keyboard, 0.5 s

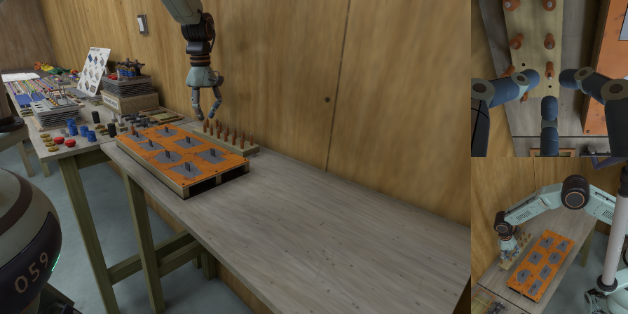R -104 240 848, 0 100 0, -98 0 -18, 23, tips 0 -20 147, 17 9 146, -17 10 146. Base. Camera 289, -1 42 91, 100 2 0

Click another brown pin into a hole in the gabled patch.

> f15
